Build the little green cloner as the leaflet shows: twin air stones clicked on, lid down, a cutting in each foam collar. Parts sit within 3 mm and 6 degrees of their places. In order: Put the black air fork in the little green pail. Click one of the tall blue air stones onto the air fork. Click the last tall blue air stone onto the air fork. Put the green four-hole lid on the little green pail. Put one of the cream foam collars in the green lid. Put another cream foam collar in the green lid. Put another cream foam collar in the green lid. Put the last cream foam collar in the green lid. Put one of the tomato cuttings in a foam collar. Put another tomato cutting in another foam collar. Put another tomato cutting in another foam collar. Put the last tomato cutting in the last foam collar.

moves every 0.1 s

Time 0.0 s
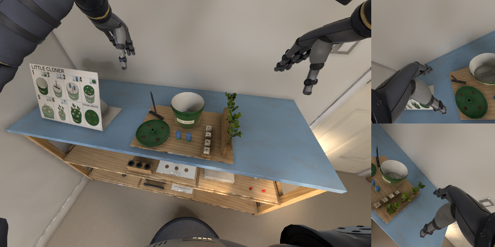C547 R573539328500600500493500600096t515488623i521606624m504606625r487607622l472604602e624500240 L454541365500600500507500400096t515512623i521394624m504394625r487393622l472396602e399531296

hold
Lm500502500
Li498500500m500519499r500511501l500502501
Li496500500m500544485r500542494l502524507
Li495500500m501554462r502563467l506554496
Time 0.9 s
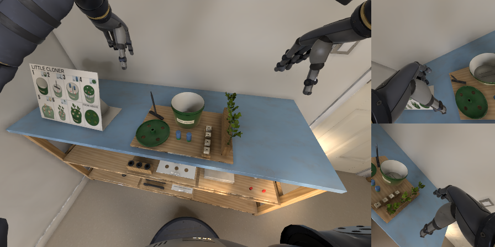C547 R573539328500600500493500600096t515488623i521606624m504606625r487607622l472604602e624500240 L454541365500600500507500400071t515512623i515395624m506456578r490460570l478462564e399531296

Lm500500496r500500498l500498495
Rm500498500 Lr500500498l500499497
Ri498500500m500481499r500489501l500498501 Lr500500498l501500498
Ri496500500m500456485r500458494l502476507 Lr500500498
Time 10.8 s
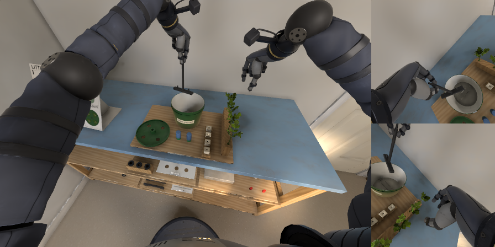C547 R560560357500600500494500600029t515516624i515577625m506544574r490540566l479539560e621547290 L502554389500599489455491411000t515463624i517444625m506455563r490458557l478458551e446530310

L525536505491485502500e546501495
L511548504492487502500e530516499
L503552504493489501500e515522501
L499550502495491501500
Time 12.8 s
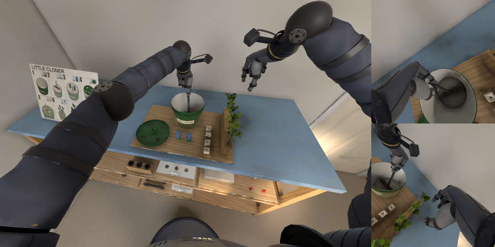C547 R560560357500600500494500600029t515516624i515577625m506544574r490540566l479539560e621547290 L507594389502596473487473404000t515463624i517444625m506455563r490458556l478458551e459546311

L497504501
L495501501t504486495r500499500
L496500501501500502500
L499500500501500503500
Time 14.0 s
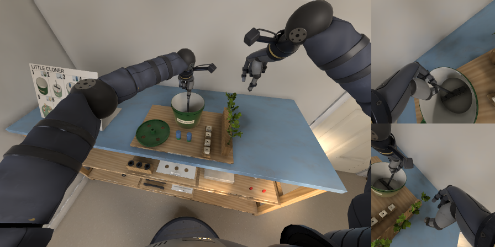C547 R560560357500600500494500600029t515516624i515577625m506544574r490540566l479539560e621547290 L507595386496599490489490401000t517463624i517444625m506455563r490457556l478458551e448544312

L497500482511500497500
L497502483510500497500
L498504487506501497500
L499505493
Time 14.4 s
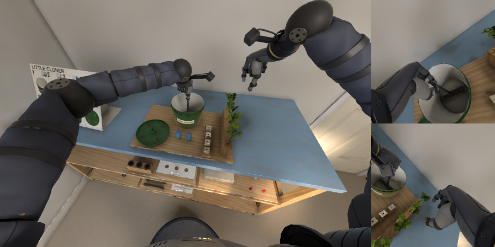C547 R560560357500600500494500600029t515516624i515577625m506544574r490540566l479539560e621547291 L506595381501600503488503401000t517463624i517443625m506455563r490457556l478458551e434544312

hold
Lt501487496
hold
L500506499
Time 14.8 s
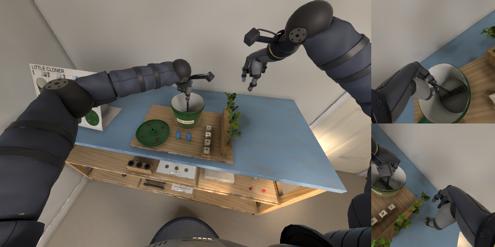C547 R560560357500600500494500600029t515516624i515577625m506544574r490540566l479539560e621547291 L506595381501600503488503401000t516463624i517443625m506455563r490457556l478458551e433544312

hold
hold
hold
L500503500
L500500501498500500500
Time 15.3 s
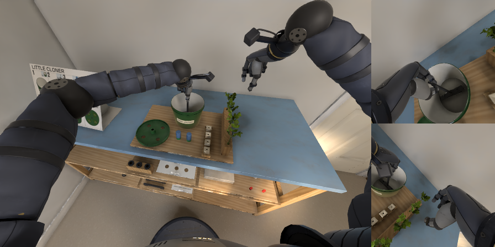C547 R560560357500600500494500600029t515516624i515577625m506544574r490540566l479539560e621547291 L506595380501600503488503401000t516463624i517443625m506455563r490457556l478458551e433544312

L501498505496500500500
L501496509494500500500
L502496511492500500500
L502497512491500500500
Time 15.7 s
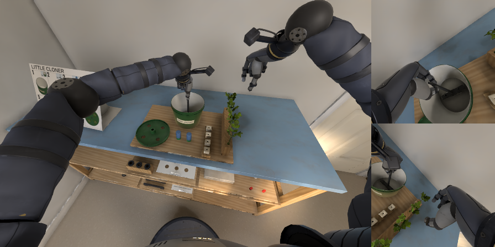C547 R560560357500600500494500600029t515516624i515577625m506544574r490540566l479539560e621547290 L506594382501600496488496401000t516463624i517444625m506455563r490457556l478458551e438544312

L502498513491500500500
L501497513491501499500
L501498513491501499500
L502498512491500500500
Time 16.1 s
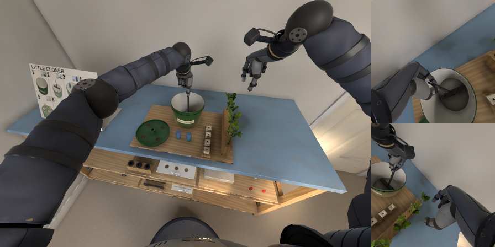C547 R560560357500600500494500600029t515516624i515577625m506544574r490540566l479539560e621547290 L507592388502598480487480403000t516463624i517444625m506455563r490457556l478458551e451544312

L502499509493500500500
L501499505496500500500
hold
hold
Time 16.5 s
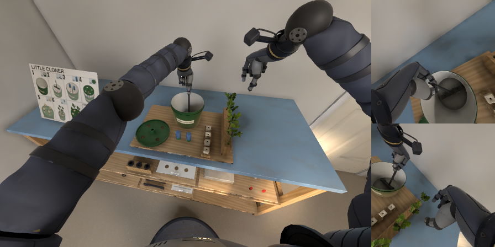C547 R560560357500600500494500600029t515516624i515577625m506544574r490540566l479539560e620547290 L507592390502596472487473405000t516463624i517444625m506455563r490457556l478458551e465544309

hold
hold
hold
hold
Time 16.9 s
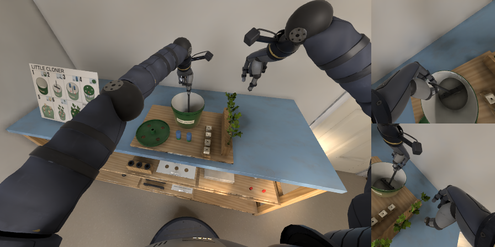C547 R560560357500600500494500600029t515516624i515577625m506544574r490540566l479539560e621547290 L507592390502596473487473405000t516463624i517444625m506455563r490457556l478458551e466544309

hold
hold
L498501498500503498500
L498503495501505497500
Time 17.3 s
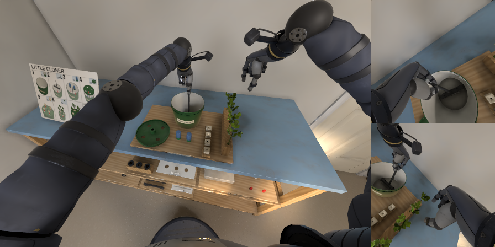C547 R560560357500600500494500600029t515516624i515577625m506544574r490540566l479539560e621547290 L507592390502596473485473405000t516463624i517444625m506455563r490457556l478458551e463544310

L497505495501504498500
L498507498
L498505500
L497502501
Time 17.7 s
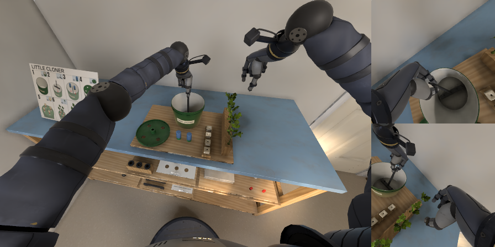C547 R560560357500600500494500600029t515516624i515577625m506544574r490540566l479539560e621547290 L506595389503596473481474405000t516463624i517444625m506455563r490457556l478458551e457546311

L497500501500500502500
L498500501500500504500
L502500501501500504500
L506501501501500504500
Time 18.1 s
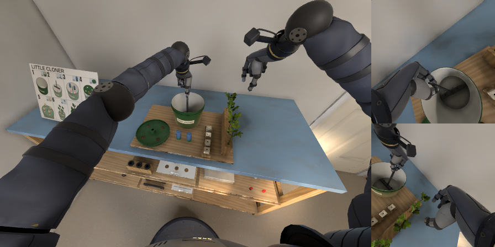C547 R560560357500600500494500600029t515516624i515577625m506544574r490540566l479539560e621547290 L505595390499597474483474405000t516463624i517444625m506455563r490457556l478458551e459546311

L506502501502500504500
L505501500504500502500
L501500496506500500500
L497499491508500499500e456496504
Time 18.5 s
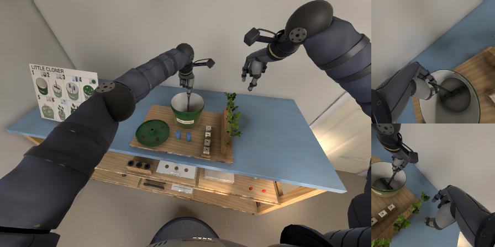C547 R560560357500600500494500600029t515516624i515577625m506544574r490540566l479539560e620547290 L507596390495598479483479404000t516463624i517444625m506455563r490457556l478458551e457546311

L496499487510500498500e452495502
L497499483512500497500e454496500
L498501481511500497500e461496498
L498501483510501497500
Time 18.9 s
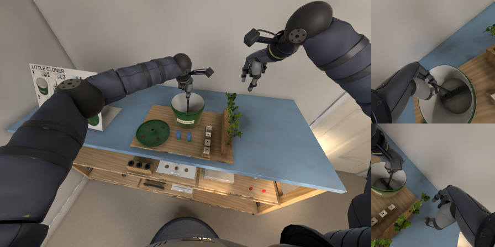C547 R560560357500600500494500600029t515516624i515577625m506544574r490540566l479539560e621547290 L506596384499600496483496401000t516463624i517444625m506455563r490457556l478458551e438544312

L498500488506501497500
L499501492
hold
hold
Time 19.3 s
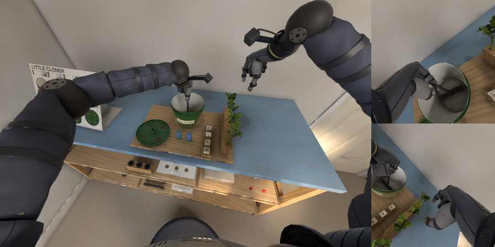C547 R560560357500600500494500600029t515516624i515577625m506544574r490540566l479539560e621547290 L506596380502600502483502402000t516463624i517444625m506455563r490457556l478458551e432544311

hold
hold
L499500500500500499500
hold
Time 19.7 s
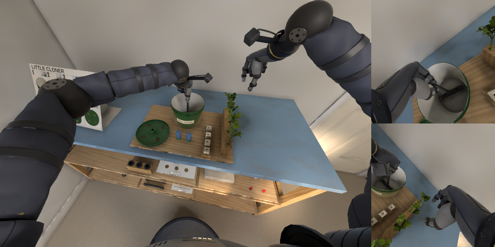C547 R560560357500600500494500600029t515516624i515577625m506544574r490540566l479539560e621547290 L506596380502600502483502402000t516463624i517444625m506455563r490457556l478458551e432544311

hold
hold
Lt501492497i500509497
L500499499t500499500i500501500
Lt500501500i500499500
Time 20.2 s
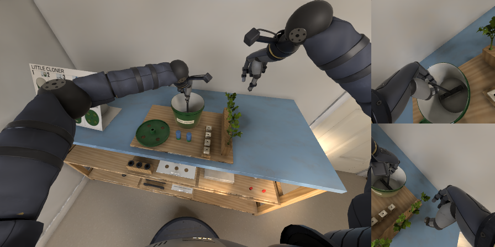C547 R560560357500600500494500600029t515516624i515577625m506544574r490540566l479539560e621547290 L506596380502600502483502402000t515464624i516443626m506455563r490457556l478458551e432544311

L500497500t501502500i501498500
L500489500t500503500i500497500
L500478500500499500500t500506500i499494500m500500502r500501501l500501501
L500469500500495500500t500514500i499486500r500500503l500501504
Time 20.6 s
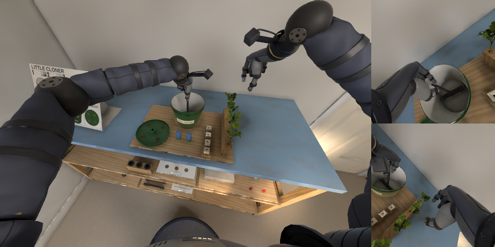C547 R560560357500600500494500600029t515516624i515577625m506544574r490540566l479539560e621547290 L506593380502600502483502402004t516467625i517440626m506455563r490457556l478458551e432542311

L499466498500490501500t500516500i499484500m500501507r500501504l500501503
L495473489500486501500m500501504l501501505e501480497
L490484479500483500500m500500506r500503504l501501504e493483496
L484496469500482501500m500500505r500502504l501501504e488488496
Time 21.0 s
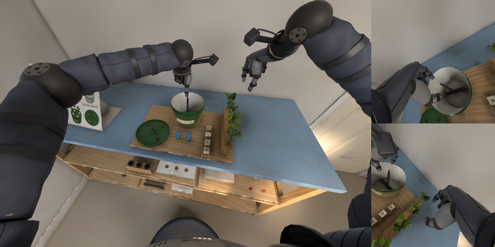C547 R560560357500600500494500600029t515516624i515577625m506544574r490540566l479539560e621547290 L503580376502600502503502400028t515483625i515423626m506456569r490459561l478460557e432534310

L481505462500482501500m500500505l500500502e483492495
L482514458499482501500r500500502l500500502e485497496
L484521458499482501500r500500502e489503498
L487528460499483501500e494508500
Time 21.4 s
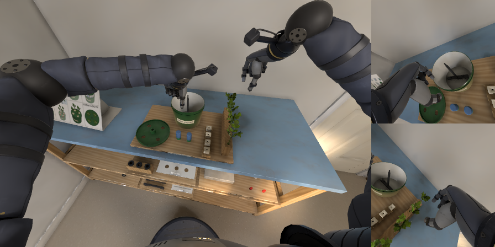C547 R560560357500600500494500600029t515516624i515577625m506544574r490540566l479539560e621547290 L496585359500600503529503404029t515484625i515423626m506456574r490460565l478461560e426532308

L491534463499484501500
L494540470499485501500
L496544480499487500500
L500547495499490500500e511524505
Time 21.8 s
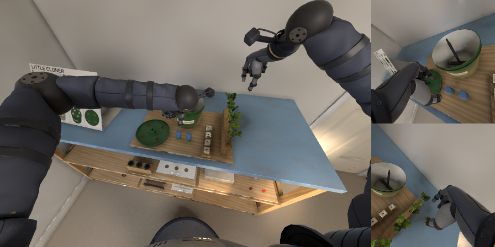C547 R560560357500600500494500600029t515516624i515577625m506544574r490540566l479539560e621547290 L492601346499600502550502413029t515484625i515423626m506456574r490460566l478461560e427540310

L503545506499493501500
L503532507
L501517502500499500500
L500506499
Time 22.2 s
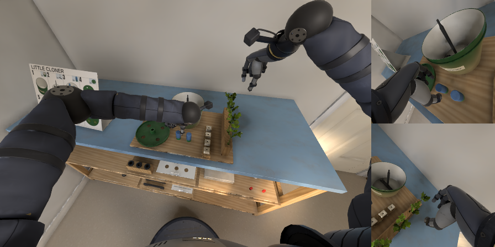C547 R560560357500600500494500600029t515516624i515577625m506544574r490540566l479539560e621547290 L493615348498600501555502417029t515484625i515423626m506456574r490460566l478461560e431548311

hold
hold
hold
hold
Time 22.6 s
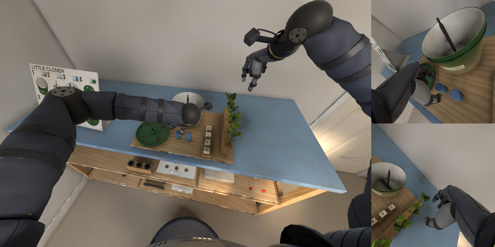C547 R560560357500600500494500600029t515516624i515577625m506544574r490540566l479539560e621547290 L493616348499600502555502417029t515484625i515423626m506456574r490460566l478461560e431548311

L501507499t500495500i500506500
L501513499501500500500
L501513499t500495500i500506500
L501509500t500495500i500506500
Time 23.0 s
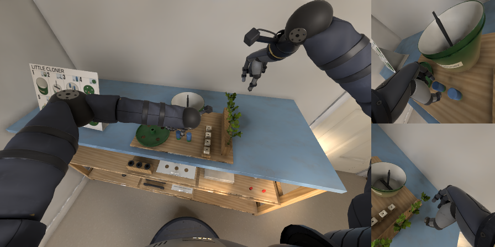C547 R560560357500600500494500600029t515516624i515577625m506544574r490540566l479539560e621547290 L494619347499600502555503417022t516480625i515428626m506456574r490460566l478461560e432551311

L500505500t499496500i499506500
Lt500495500i500506500
Lt499495500i500507500
Lt500495500i501507500
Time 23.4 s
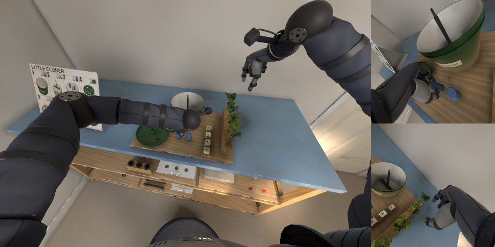C547 R560560357500600500494500600029t515516624i515577625m506544574r490540566l479539560e621547290 L494621347499600503555503417013t515474625i515436626m506456574r490460566l478461560e432552311

Lt500499499i500503499
Lt501492498i501509497m500500499l501500499
Lt501485496i502515495m500500497r500500497l501500497
L500498500t502479494i503518493
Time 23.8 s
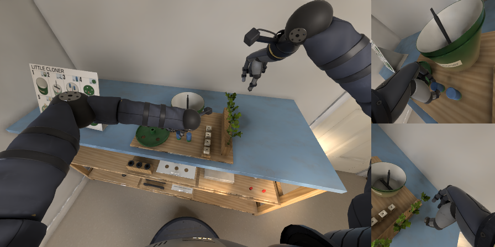C547 R560560357500600500494500600029t515516624i515577625m506544574r490540566l479539560e621547290 L494621347499600502555503417011t515473624i515438626m507456573r490460565l479461559e432552311

L500489500m500500497r500500497l501500497
L500477499500502500500i503518493m500500497r500500497l501500497
L500464498500508500500m500500497e490476498
L500454496500515500500m500500497r500500497l500500498e482466495
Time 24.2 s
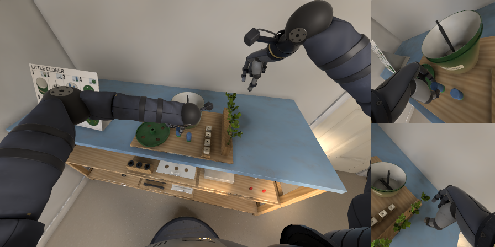C547 R560560357500600500494500600029t515516624i515577625m506544574r490540566l479539560e621547290 L494612347499600503551503414010t515473624i515439625m507456569r490461561l479461555e430546311

L499450496500518500500
L499452498499518500500m500500497r500499497l500500498
L500458503499518500500
L501465508500518500500m500500497l500499498
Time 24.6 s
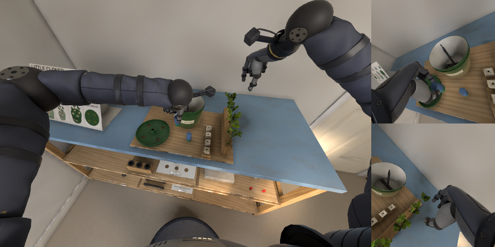C547 R560560357500600500494500600029t515516624i515577625m506544574r490540566l479539560e621547291 L494592347499600502526502403010t515473624i515439625m507456566r490460558l479461553e421534308

L502474514500518500500
L502481519500517500500m500499498r500499499l500499499e490492495
L502487524500517499500
L502491527500518499500
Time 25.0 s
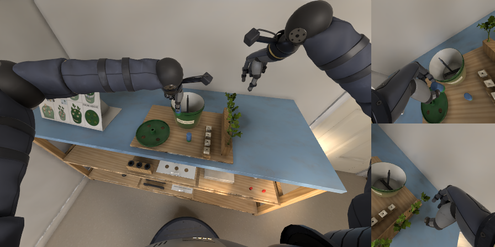C547 R560560357500600500494500600029t515516624i515577625m506544574r490540566l479539560e621547290 L495583354500600503500503400010t515473624i515439625m507455563r490459557l478459552e416531305

L503493527500518500500t503480494i503518494r499498499l500499499
L503492528501518500500
L504493527500518499500
L503494526500518499500
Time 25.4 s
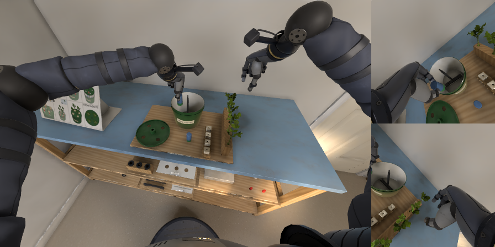C547 R560560357500600500494500600029t515516624i515577625m506544574r490540566l479539560e621547290 L496580366501600502473502404008t516470624i516440625m507455563r490457556l478458551e416534306

L503497525500518500500
L502502523501518500500e507508504
L502508519501518499500e506511504
L502514516501518499500
